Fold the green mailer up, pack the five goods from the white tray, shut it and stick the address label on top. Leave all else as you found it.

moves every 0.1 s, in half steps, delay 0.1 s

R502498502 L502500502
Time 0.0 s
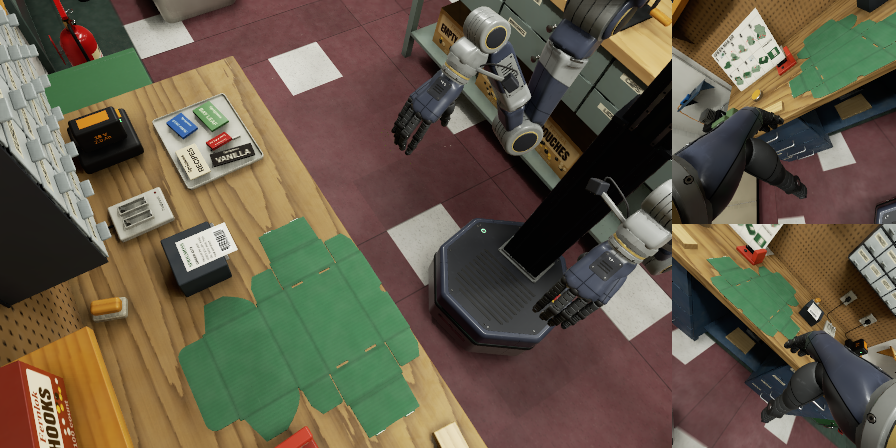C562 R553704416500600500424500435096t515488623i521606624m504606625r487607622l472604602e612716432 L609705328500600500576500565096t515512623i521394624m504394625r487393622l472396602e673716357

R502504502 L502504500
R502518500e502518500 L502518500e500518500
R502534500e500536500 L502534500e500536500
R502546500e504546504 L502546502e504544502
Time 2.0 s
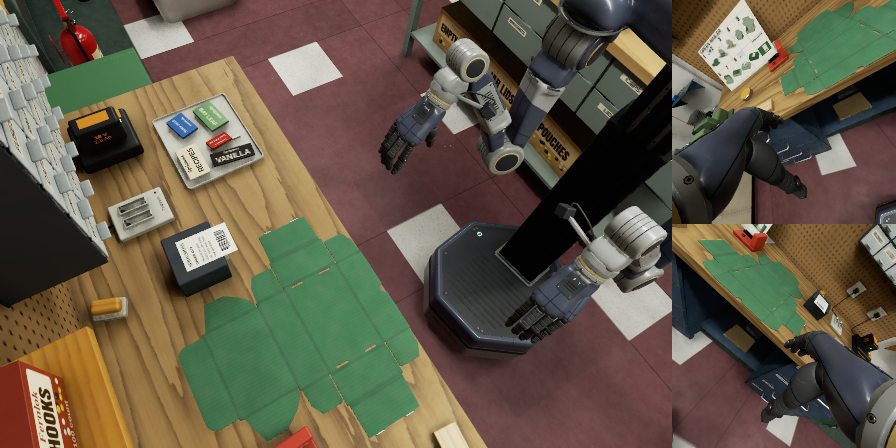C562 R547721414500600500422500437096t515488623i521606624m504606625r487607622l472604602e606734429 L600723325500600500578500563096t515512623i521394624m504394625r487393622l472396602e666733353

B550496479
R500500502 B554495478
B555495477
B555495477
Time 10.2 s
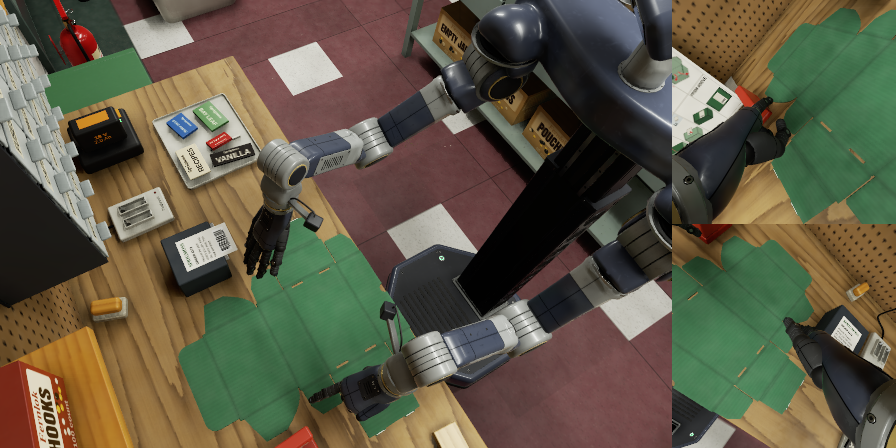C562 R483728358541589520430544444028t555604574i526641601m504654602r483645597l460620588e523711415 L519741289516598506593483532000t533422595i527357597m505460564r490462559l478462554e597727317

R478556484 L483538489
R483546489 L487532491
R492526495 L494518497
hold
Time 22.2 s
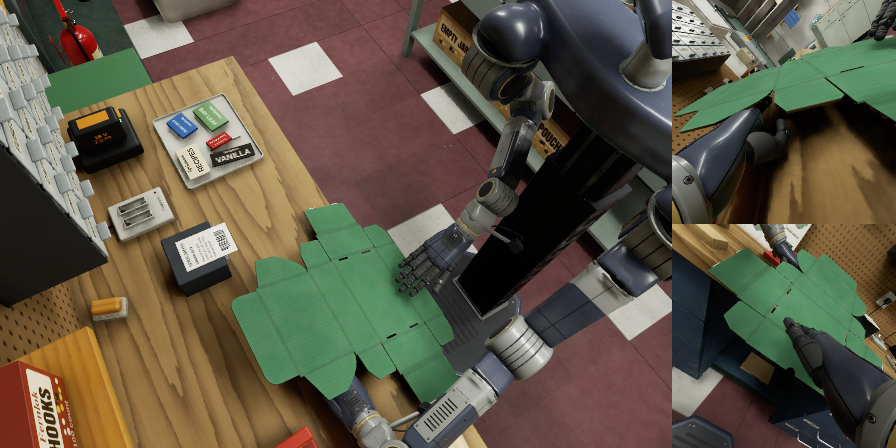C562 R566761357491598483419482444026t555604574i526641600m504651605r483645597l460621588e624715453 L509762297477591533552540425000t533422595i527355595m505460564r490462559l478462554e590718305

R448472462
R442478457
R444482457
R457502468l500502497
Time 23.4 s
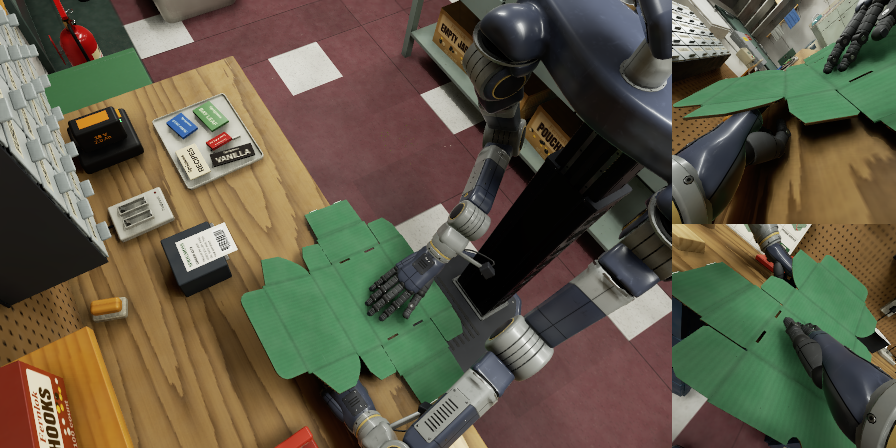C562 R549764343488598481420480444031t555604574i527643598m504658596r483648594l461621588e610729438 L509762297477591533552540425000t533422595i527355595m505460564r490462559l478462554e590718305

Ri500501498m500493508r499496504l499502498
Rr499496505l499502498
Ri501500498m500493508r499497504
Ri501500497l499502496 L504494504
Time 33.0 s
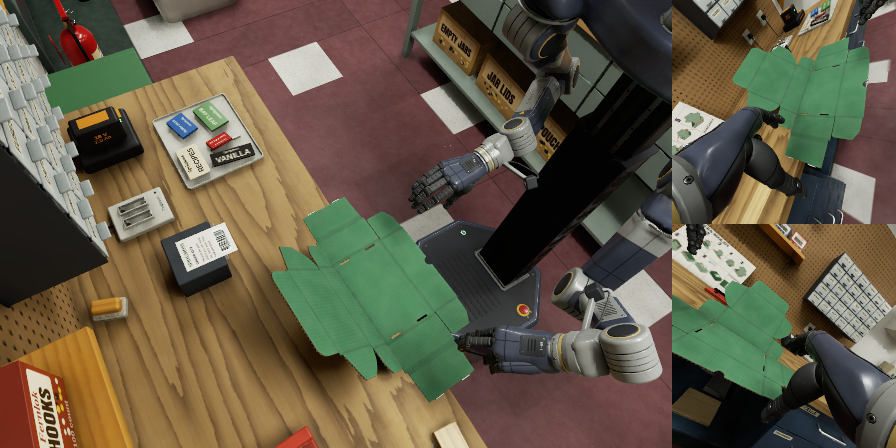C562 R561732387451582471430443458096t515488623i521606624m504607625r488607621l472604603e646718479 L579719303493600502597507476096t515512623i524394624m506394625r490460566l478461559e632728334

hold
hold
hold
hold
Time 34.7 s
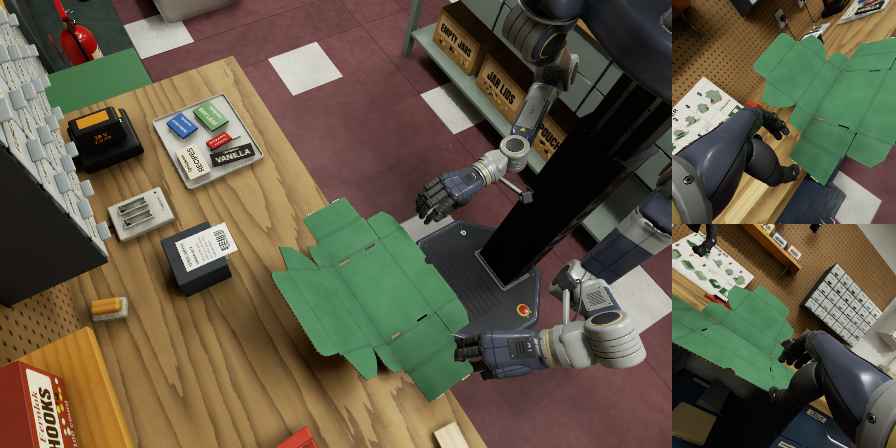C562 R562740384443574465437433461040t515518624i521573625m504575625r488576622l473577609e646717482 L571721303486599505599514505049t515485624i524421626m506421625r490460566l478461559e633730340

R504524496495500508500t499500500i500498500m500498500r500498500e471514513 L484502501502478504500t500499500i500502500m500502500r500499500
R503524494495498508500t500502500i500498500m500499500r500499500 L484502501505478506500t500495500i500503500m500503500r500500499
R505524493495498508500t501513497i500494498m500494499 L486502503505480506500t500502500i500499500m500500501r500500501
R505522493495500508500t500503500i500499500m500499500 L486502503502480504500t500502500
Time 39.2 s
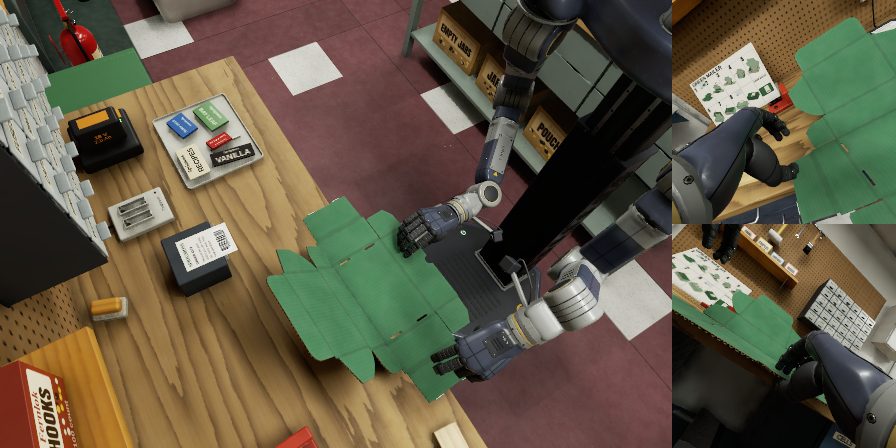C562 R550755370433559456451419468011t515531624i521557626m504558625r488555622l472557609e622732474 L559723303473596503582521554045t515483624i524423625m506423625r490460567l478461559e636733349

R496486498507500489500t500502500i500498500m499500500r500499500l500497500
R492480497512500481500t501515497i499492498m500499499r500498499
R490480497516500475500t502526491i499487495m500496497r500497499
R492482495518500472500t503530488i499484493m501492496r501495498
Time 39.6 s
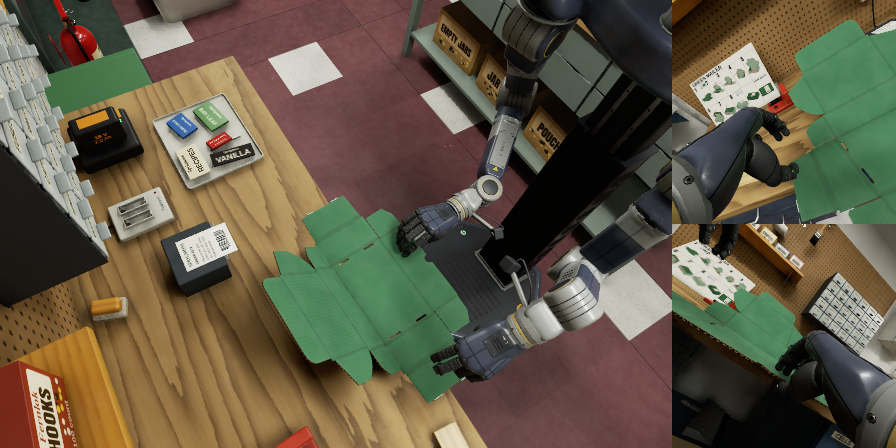C562 R549752369438567460444426463011t515530624i521556626m504557626r488554622l472553609e625732473 L559723303473596503582521554045t515483624i524423625m506423625r490460567l478461559e636733349

R490486495519500470500t502523490i499484492r501493497
R490490495519500468500t502520492i499483492m500490495r501492497l500499500
R491492493519500466500m500491496r501493497
R491494493521500466500i499484493
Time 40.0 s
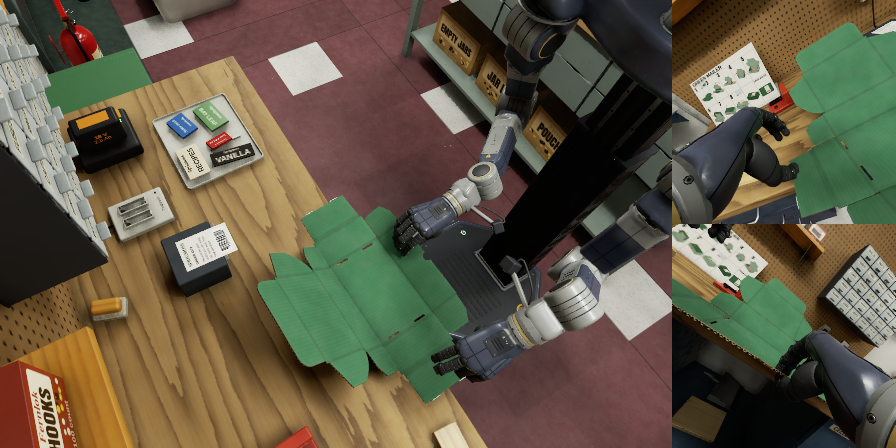C562 R547749368451581468432441456001t516539622i520554625m505555625r488553622l472553609e622734466 L559723303473596503582521554045t515483624i524423625m506423625r490460567l478461559e636733349

R493494493521498466500
R492494495521500466500
R489494493519500468500
R489496493519500468500
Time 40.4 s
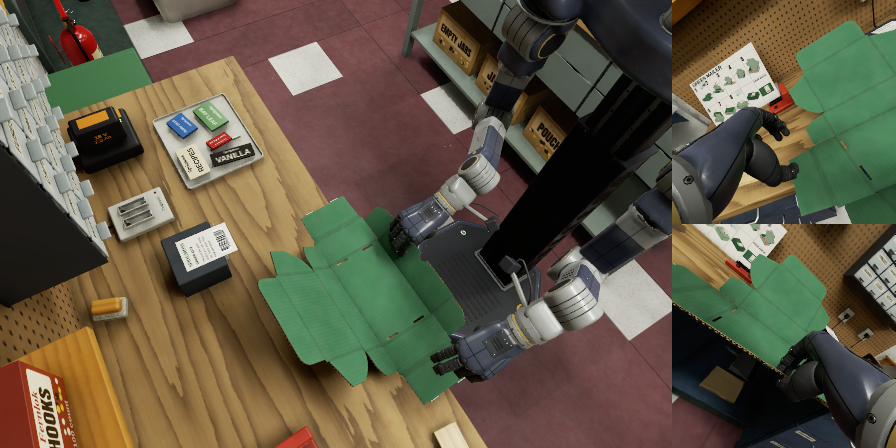C562 R546748367474595483421469448001t516538622i519553625m504554624r488552622l472552609e605737458 L559723303473596503582521554045t515483624i524423625m506423625r490460567l478461559e636733349

R488496495521502466500
R490496495519502468500
R494496497512500481500
hold
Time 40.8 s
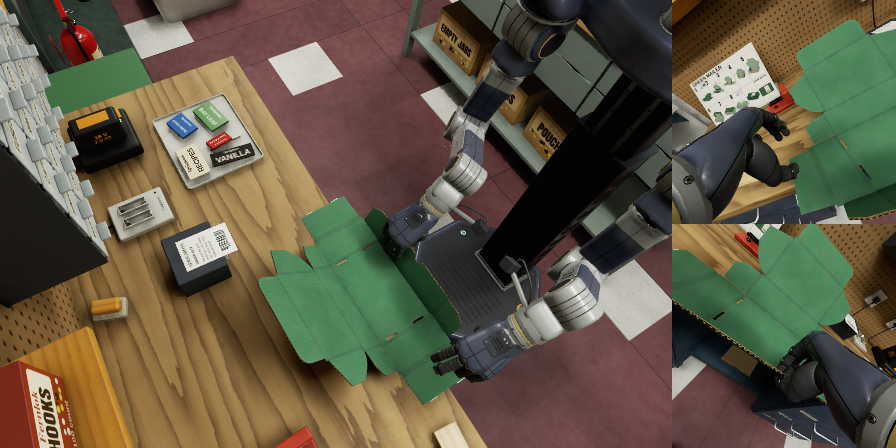C562 R544747365496600497417495445000t515538622i519553625m504554624r488552622l472552609e587735447 L559723303473596503582521554045t515483624i524423625m506423625r490460567l478461559e636733349

hold
hold
R494502499509502485500e460486481
R488502495518502472500
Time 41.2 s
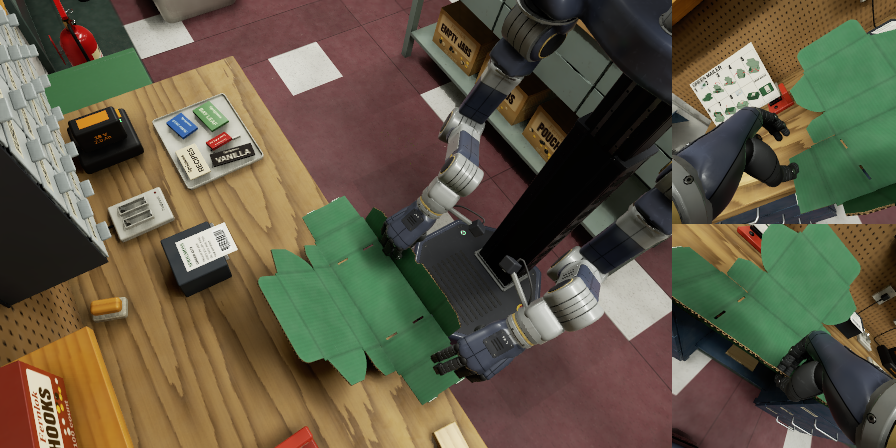C562 R544747365498600499417498444000t515538622i519553625m504554624r488551621l472552609e585735446 L559723303473596503582521554045t515483624i524423625m506423625r490460567l478461559e636734349

R481500492521500470500
R483500489521500468500t501520492
R485500489519500468500
R483502491519500470500
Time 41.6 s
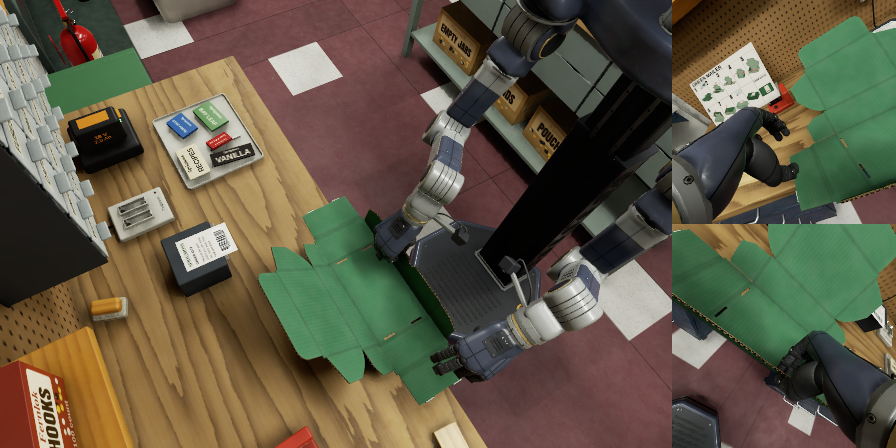C562 R541747364519597513419523446000t515538622i519553624m504553624r488551621l472552609e572729437 L559723303473596503582521554045t515483624i524423625m506423625r490460567l478461559e636733349

R485504491519502470500
R487506493519502470500
R489506493518500474500
R492504497512500481500
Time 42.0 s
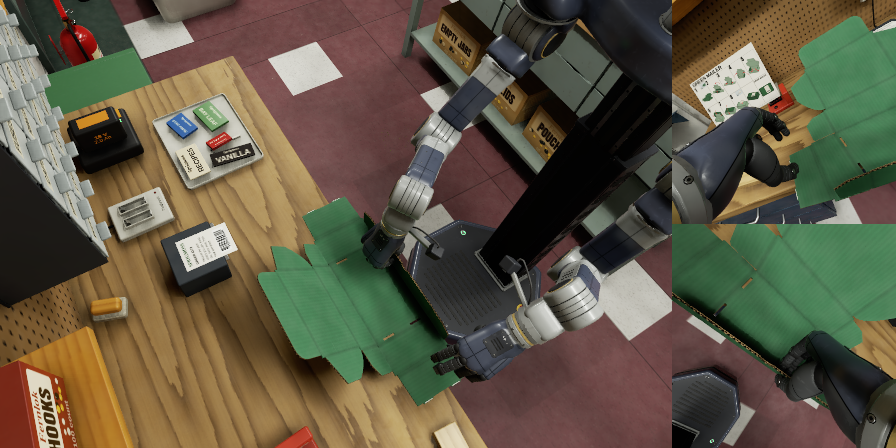C562 R539748362540588527427548452000t515538622i519553624m504553624r488550621l472552609e564721428 L559723303473596503582521554045t515483624i524423625m506423625r490460567l478461559e636733349

R500500502502500496500
R509496507491500513500
R515494513486500525500t502521492i501484493l501499500
R519494514482500528500
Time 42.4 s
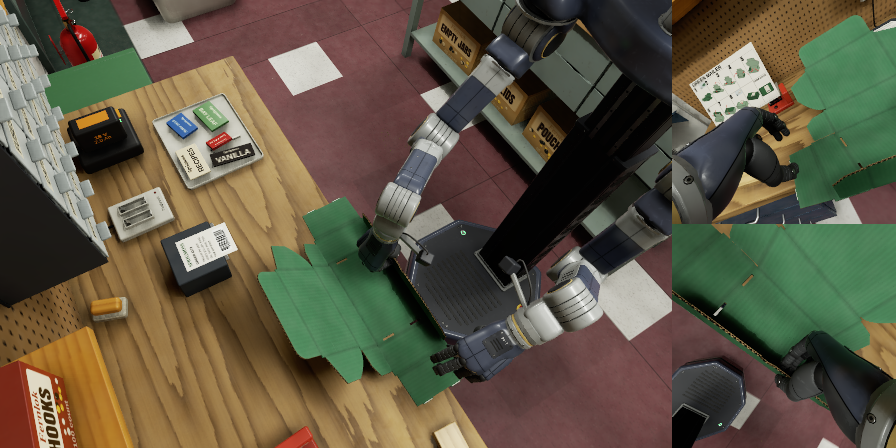C562 R538748361543586528429552452000t515538622i519553624m504553624r488550621l472552609e563720426 L559723303473596503582521554045t515483624i524423625m506423625r490460567l478461559e636734350

R519494512482500528500
R517496513482502528500
R515498511482500528500t502521491i501482492m500493497l500499500
R515498511483500530500
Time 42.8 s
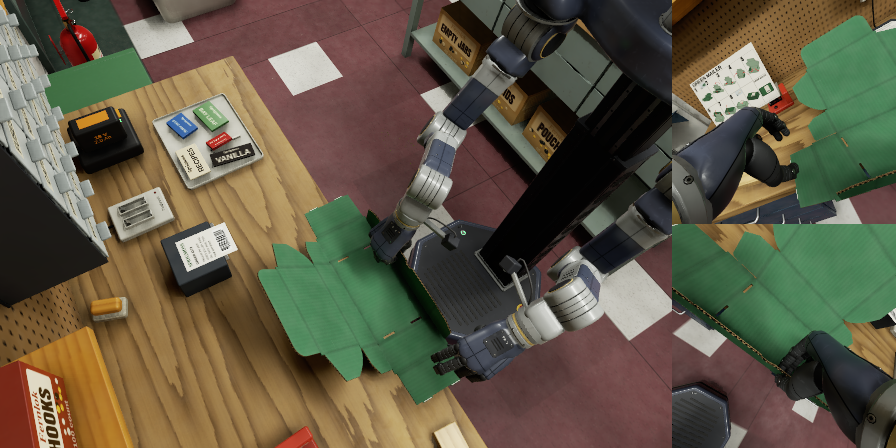C562 R541747363524596515420528447000t515539623i518553625m504553624r488550621l473551609e571728435 L559723303473596503582521554045t515483624i524423625m506423625r490460567l478461559e636733349

R517500511483500530500
R517500511482500528500t501522491i498485493
R515502511482500528500
R515504511480500528500
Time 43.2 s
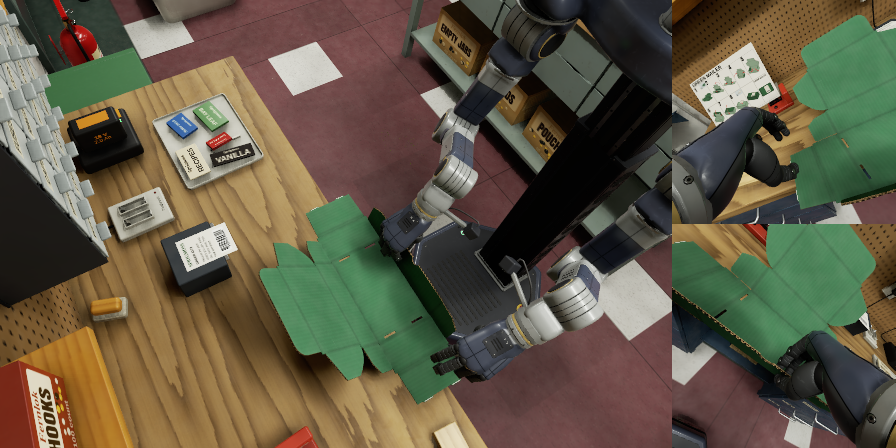C562 R543747365502600502417503445000t516538623i521552625m504551624r488549620l473550609e582734445 L559723303473596503582521554045t515483624i524423625m506423625r490460567l478461559e636733349

R515504511480500528500i501483492
R515504509482500528500
R513504509484500525500
R511504507486500521500
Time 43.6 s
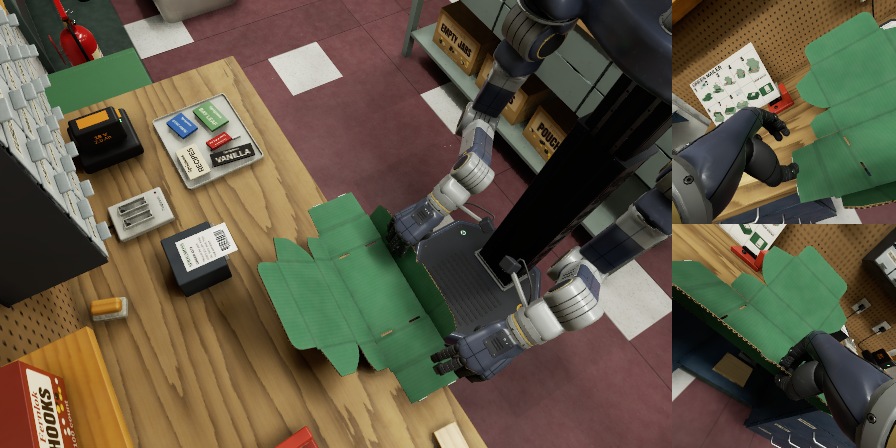C562 R545748366481597487419477446000t516539623i520552625m504551624r488549620l473550609e600737455 L559723303473596503582521554045t515483624i524423625m506423625r490460567l478461559e636733349

R507502505t500522491i499484493r500498499
hold
R502500500498500500500
hold
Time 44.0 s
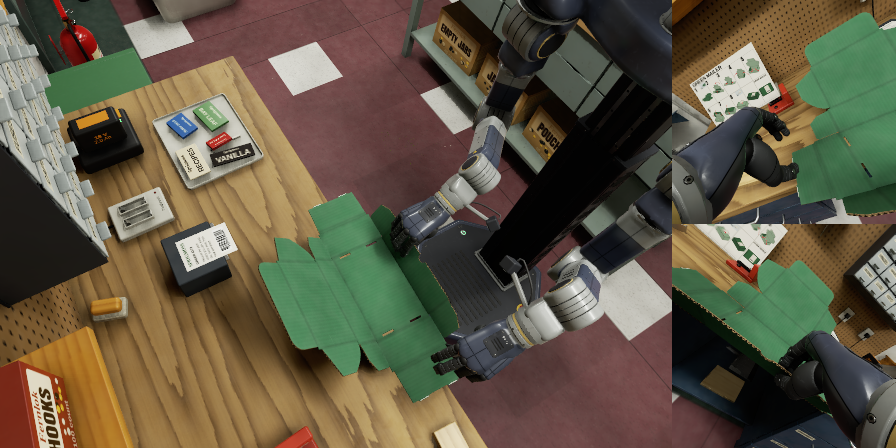C562 R546748367472594481422466448000t516539623i521552625m504551624r488549620l473550609e608737459 L559723303473596503582521554045t515483624i524423625m506423625r490460567l478461559e636733349

R502500502500500500500
R500500502
R494498501500498500500
R486498497500496500500
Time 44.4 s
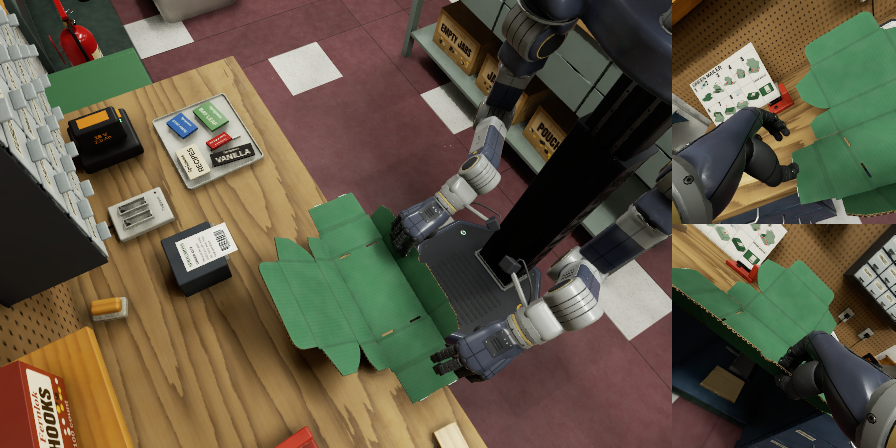C562 R546748367471594481422466448000t516539623i521552625m504551624r488549620l473550609e609737459 L559723303473596503582521554045t515483624i524423625m506423625r490460567l478461559e636733349

R482500496500494500500
R480500496500492500500
R482500498500494500500
R484498497498494500500
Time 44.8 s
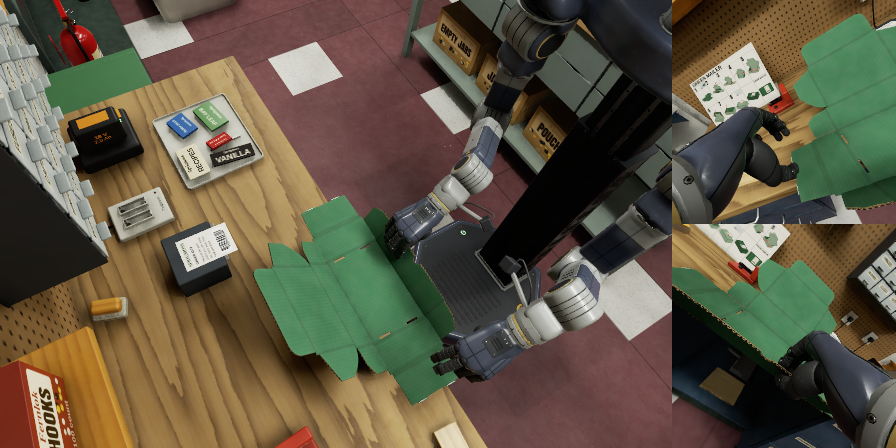C562 R543748366472594480424466445000t516539623i521552625m504551624r488549620l473550609e607737458 L559723303473596503582521554045t515483624i524423625m506423625r490460567l478461559e636733349

hold
R498498500
hold
hold
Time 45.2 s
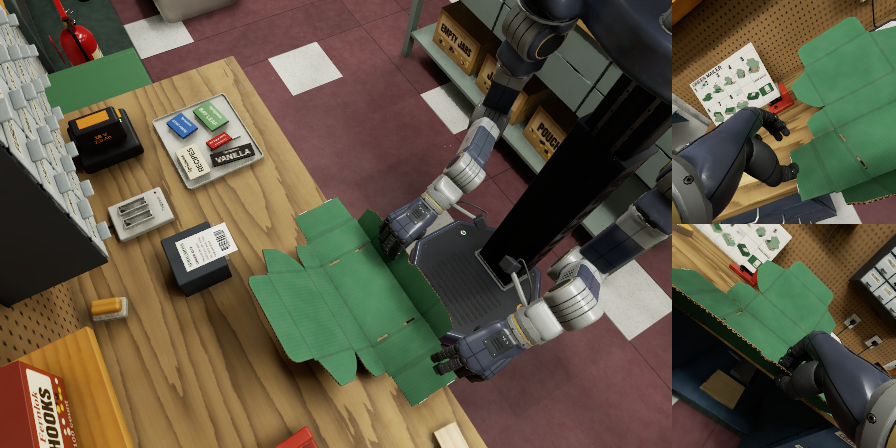C562 R540748365473594479426465443000t516539623i521552625m504551624r488549620l473550609e606737457 L559723303473596503582521554045t515483624i524423625m506423625r490460567l478461559e636733349

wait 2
R504500504500508500500t499511496i499491497m500497499r500499500 L494504499
R508500503498514502500t500499500i500499500m500499500r500499500 L486512497
R510500503498516504500t500499500i500502500m500501500r500501500l500502500 L484516497
R512498503498514504500t500498499i500504500m500503499r500503500l500503500 L486514497500502500500
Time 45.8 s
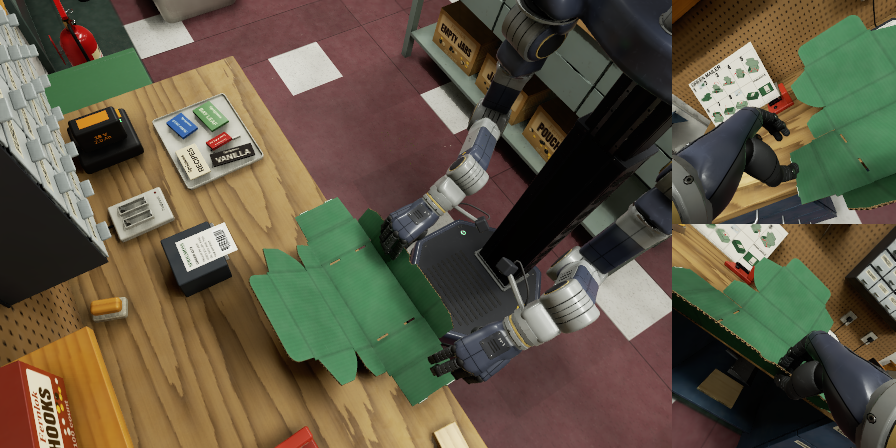C562 R540748365471594480424465446000t515538623i521552626m503552624r488550621l473550609e606737457 L558724302473596503582521554045t515483624i524423625m506423625r490460567l478461559e636733349

R517484511498510500500t500498500i500505500m500504500r500504500l500505500 L486514497
R526468520500504498500t500493500i500511500m500510500r499512500l499510500 L484512497
R530458523502498496500t500484501i500513500m500515501r500517500l499521500 L482514498498502500500
R526456522504496496500t500482501i500517500m500519501r500518500l500519501 L482516496
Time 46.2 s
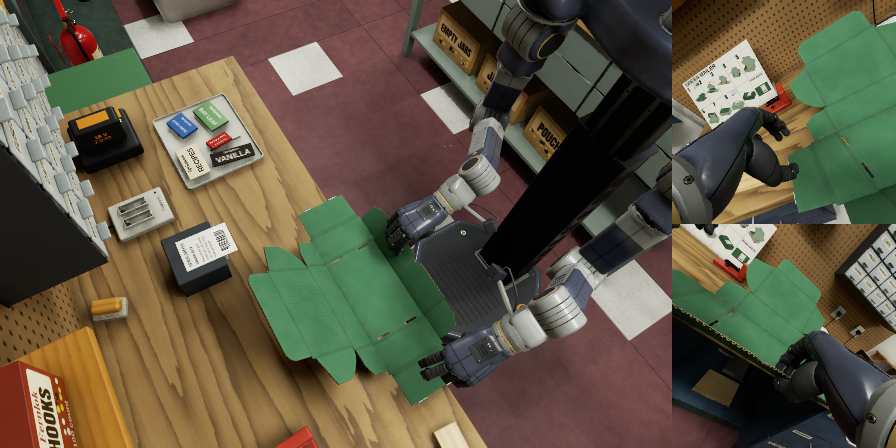C562 R544745368469593481420463453009t515534624i521558626m503557624r487555621l472556609e607737458 L554728301474596504582520553045t515483624i524423625m506423625r490460567l478461559e635733349

R503458508507488491500t500488501i500514500l500514501 L482518496500502502500
R481460494511478489500t500495500m501508500r500509501l501509500 L480518496
R469462485513472487500 L480518496500502500500
R464466481513472487500m500502500r500504500e398486461 L482516496
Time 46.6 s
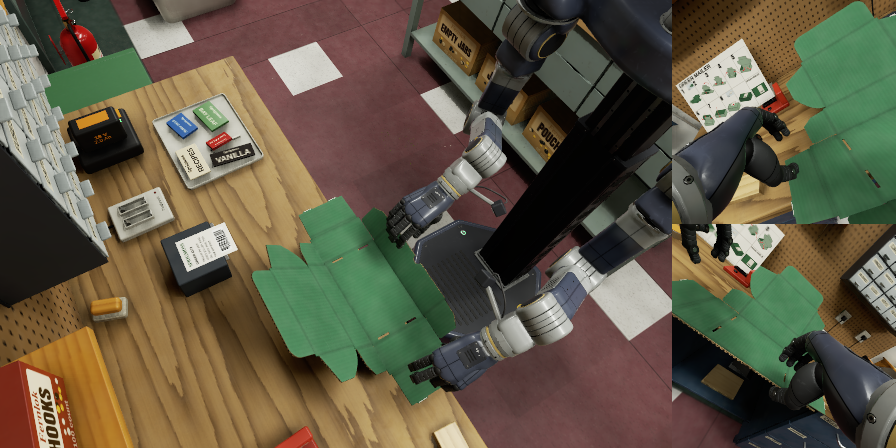C562 R546736369476596484422471444043t515517625i521576626m504575625r487573621l472576610e600737455 L549732300473596504583521552045t515483624i524423625m506423625r490460567l478461559e635733349

R462468479511472487500 L484514497
R462470481511470487500 L486512497
R464478479511470487500 L486510497500502500500
R462492477511470489500 L486512497
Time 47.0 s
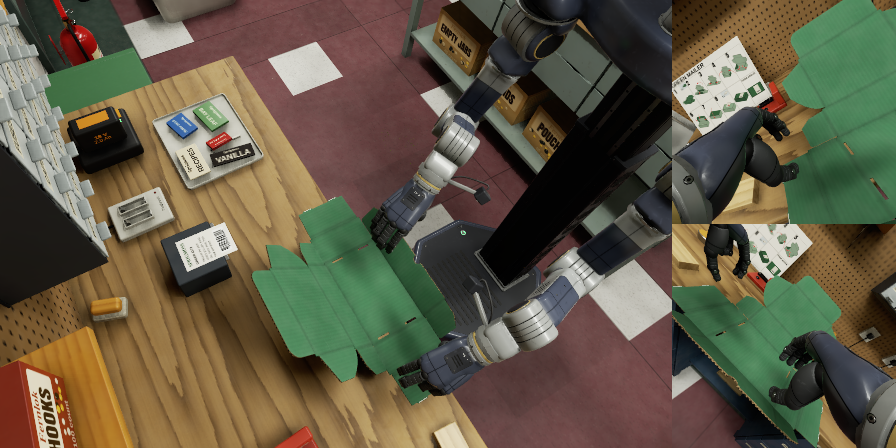C562 R538729365488599489435484426045t515517624i521577625m504577625r487577621l473579610e579733447 L545735299474596504584521551045t515483624i524423625m506423625r490460567l478461559e633732348

R462514475509468491500 L486514495
R462534475507468493500 L488512497
R462548475506468495500 L494506501
R462554475506468497500 L498500500498502502500
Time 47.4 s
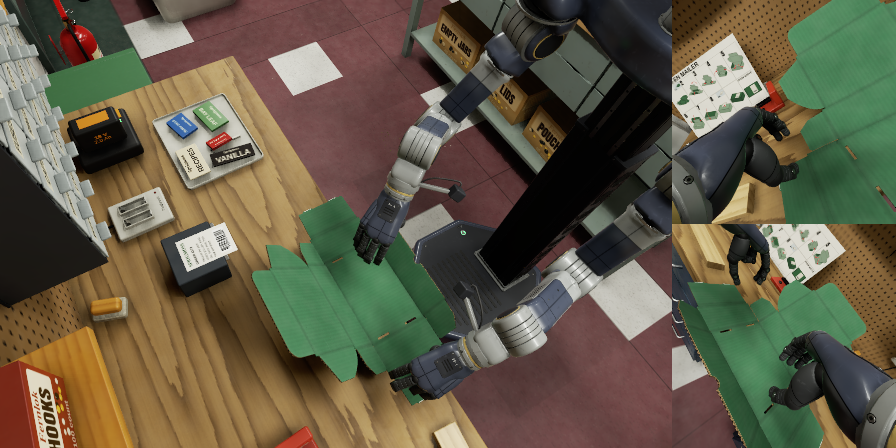C562 R530731360497600495451494413045t515517624i521577625m504577625r487577621l473579610e567727443 L542738298474596505584520550045t515483624i524423625m506423625r490460567l478461559e632732348

R466552477506472497500
R474544480504478498500 L504498502500500500500
R487524489502488500500 L502498502
hold
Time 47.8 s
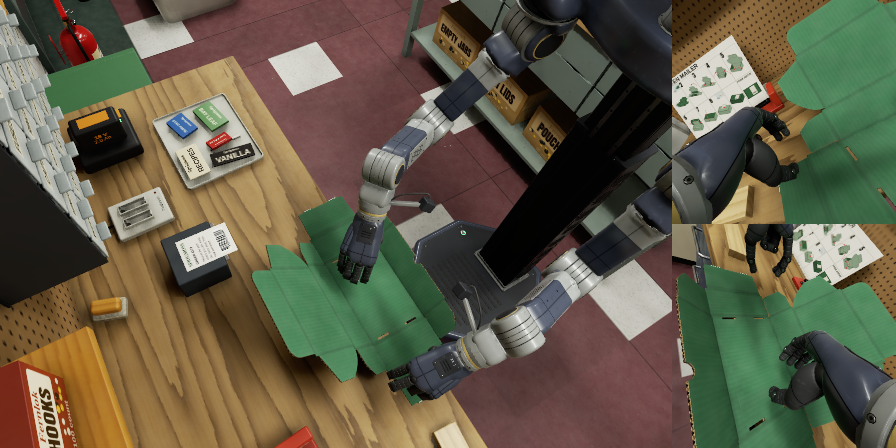C562 R522743354500600500473500404045t515517624i521577625m504577625r487577621l473579610e562723441 L541739298474596504584521549045t515483624i524423625m506423625r490460567l478461559e632732348

R502500502 L502498502
R502500502
R502502502 L500502500
R502516502 L494524499502500500500
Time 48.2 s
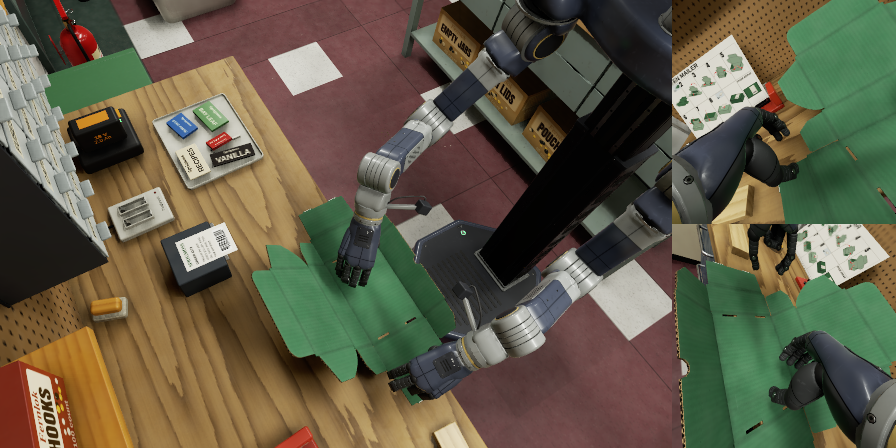C562 R521744354500600500475500403045t515517624i521577625m504577625r487577621l473579610e561723440 L541738298474596504584521549045t515483624i524423625m506423625r490460567l478461559e632732348

R504530504 L486544495504502500500
R504536504 L473550488508502501500
R504536504 L463542485514502503500
R504528504 L468528503523504506500
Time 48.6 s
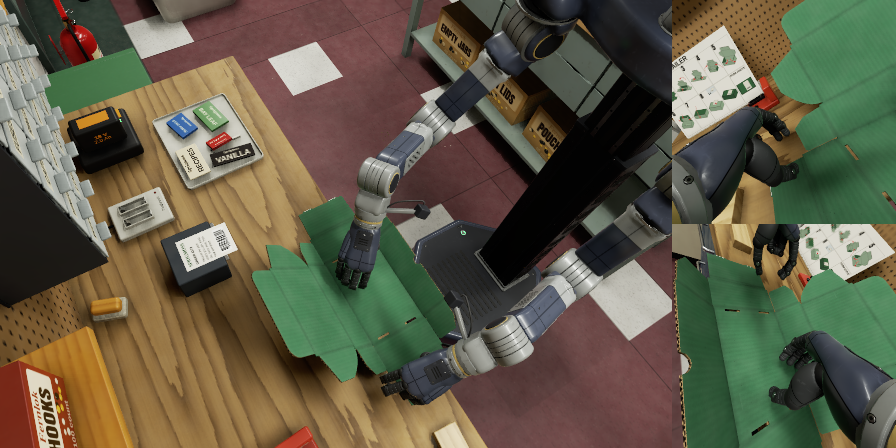C562 R522749354500600500475500403045t515517624i521577625m504577625r487577621l473579610e564725441 L539745297474596507585519549045t515483624i524423625m506423625r490460567l478461559e631731347

R502518502 L480514524527504510500
R502514502 L491502535525504510500
R502518504 L501492536521504508500
R502520504 L515484531512502505500
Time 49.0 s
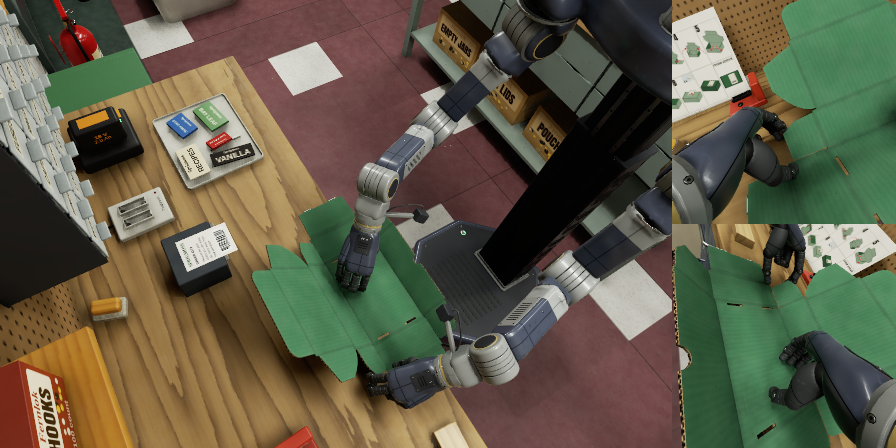C562 R522753354500600500475500403045t515517624i521576625m504577625r487577621l473579610e565726442 L532751299470592524585515550045t515483624i524423625m506423625r490460567l478461559e629730345

L524476526
L525474532496500498500
L519474538492500495500
L510476543489500493500
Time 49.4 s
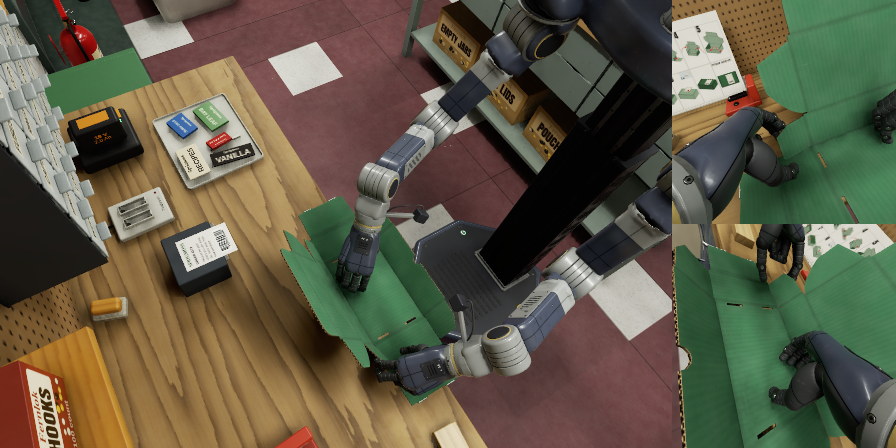C562 R522753354500600500475499403045t515516624i521576625m504577625r487577621l473579610e565726442 L536746307467590530585514550046t515483624i523422625m506423625r490460567l478461559e632732348

Rt499500501 L498482546492500495500i501502500
Rm501500501 L486488545494500497500
L476494542494500501500
L469502537494500503500
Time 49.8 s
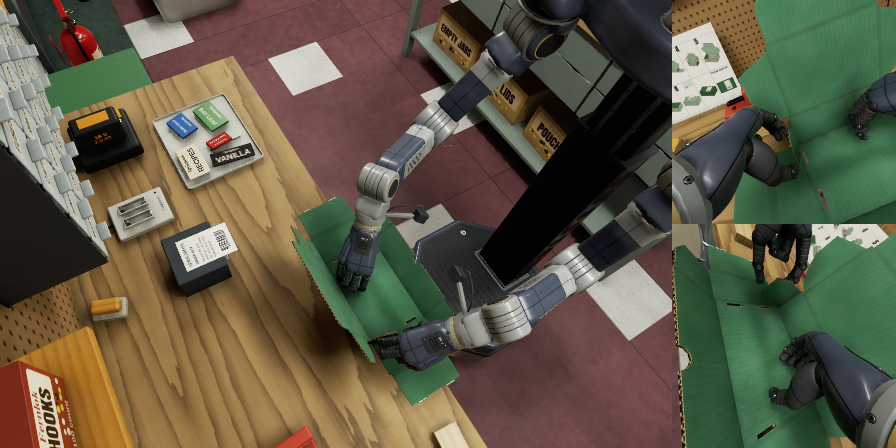C562 R522753354500600500475500403045t515517624i521576625m504577625r487577621l473579610e565726442 L537742316471593524586514550045t515483624i523423625m506423625r490460567l478461559e634733351

Ri500502500 L470506527496500504500
L490490499500500500500
L515472469
L533466445494500505500i500499500
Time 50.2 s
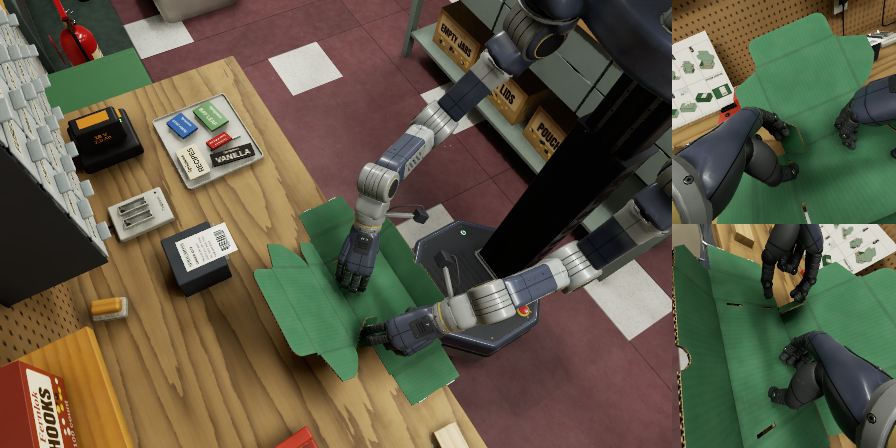C562 R522753354500600500474500403045t516517625i521577625m504577625r487577621l473579610e565726442 L532742320470593522585516550045t515483624i524424625m506423625r490460567l478461559e633733352

Rt498500500i500499500m499500500 L547470440487500511500
L569482460481498518500
L589498486480498524500
L599508507480498524500
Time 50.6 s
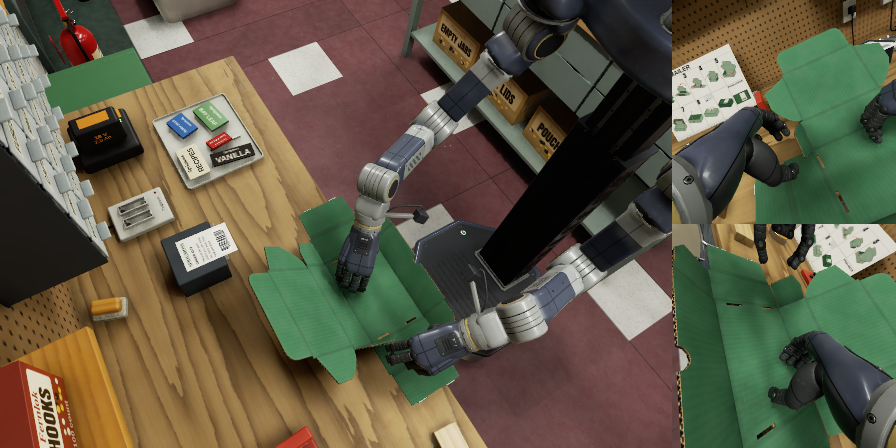C562 R522753354500600500474500403045t516516625i521577625m504576625r487577621l473579610e565726442 L542736309462592514583527548045t515483624i524424625m506423625r490460567l478461559e638735352

L598512517480498524500
L586522521484498520500
L572532524489498515500
Rt498500500 L553538529493500511500
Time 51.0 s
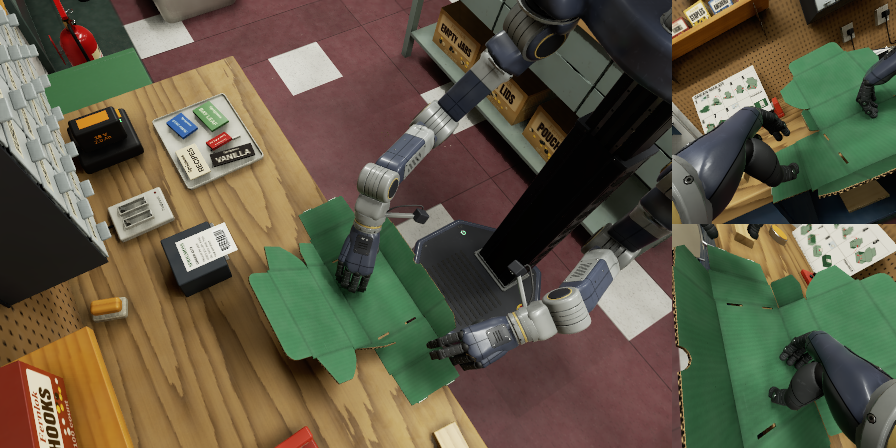C562 R522753354500600500474500403045t515517624i521578625m504577625r487577621l473579610e565726442 L562738311447585500576547544045t515483624i524424625m506423625r490460567l478461559e664737368

Ri500498501 L535536533497500506500
L505526538
L479512540
Rt498501500i501499500 L465500531500500498500
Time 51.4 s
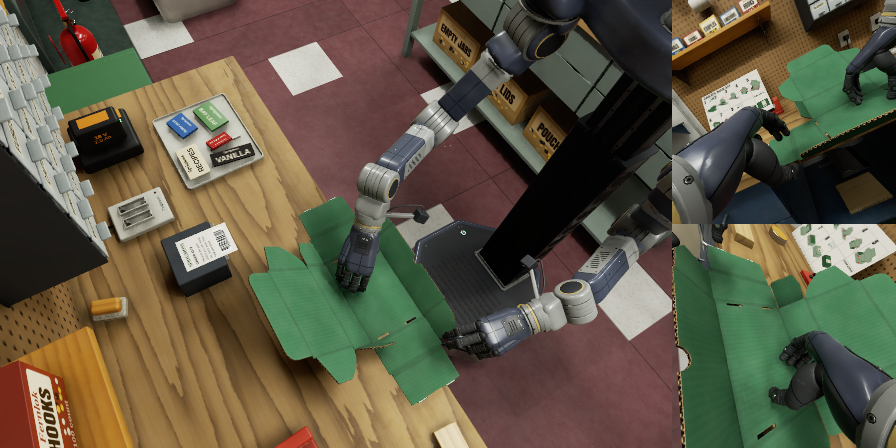C562 R522753354500600500474500403045t515516624i521577626m504577625r487577621l473579610e565726442 L570744317443582497573553543045t515483624i524424625m506423625r490460567l478461559e677733377

L461492517502500496500
L462482503502500496500
L461476493501500494500
Ri500498500 L457474496499498492500
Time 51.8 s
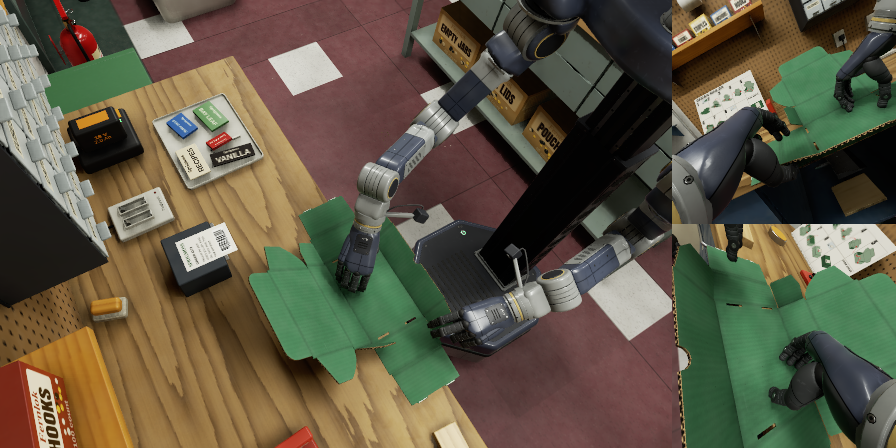C562 R522753354500600499474499403045t515517624i521577626m504577625r487577621l473579610e565726442 L562743323444583497574551543046t514484624i524424625m506423625r490460567l478461559e673735374

L456476504497496490500t501498501
Rm501500500 L457480518495496492500t501497501
L462484527495496494500t502496500
L473490535496496496500t502496500
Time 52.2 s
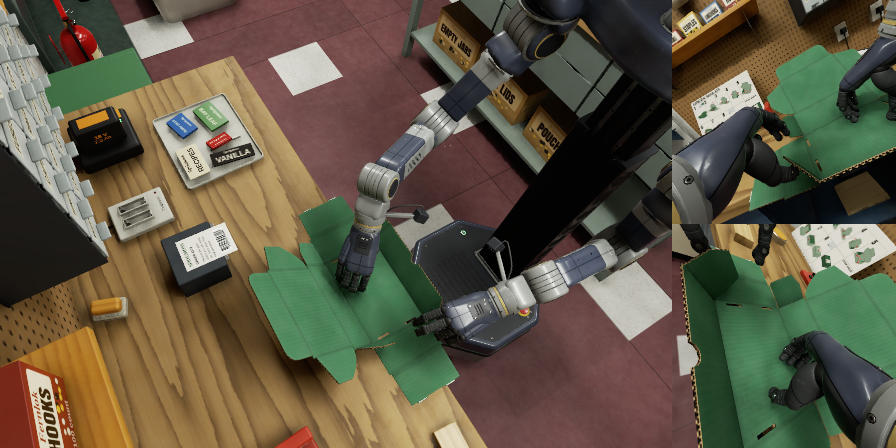C562 R522753354500600499474499403045t515516624i521577626m504577625r487577621l473579610e565726442 L554739322449586495576547544048t514486625i524424625m506423625r490460567l478461559e664737367

Rt497502500 L483498540t502496500
Ri501498499 L490502541t502497500
L493504539
L496504524t502499500
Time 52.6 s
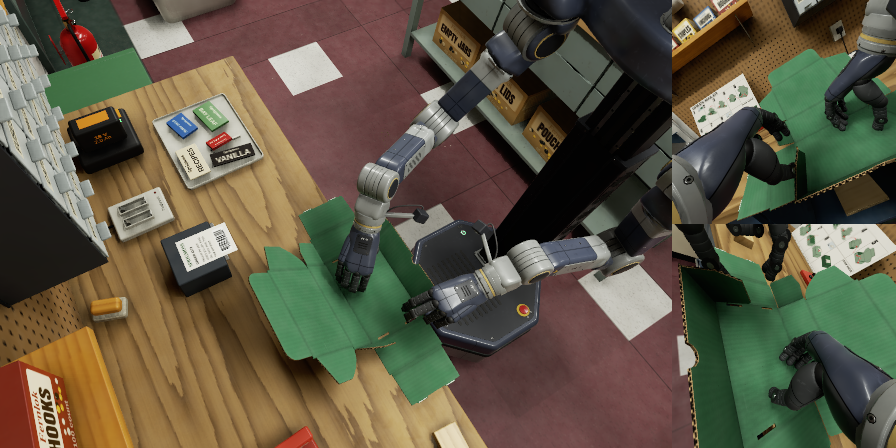C562 R522753354500600499474499403045t515516624i521577625m505577625r487577621l473579610e565726442 L549738331451587492576547544044t514482625i524424625m506423625r490460567l478461559e663737365

Ri500501500m499500500 Lt502500500
Ri499502501 Lt502501500
Lt502502500
hold
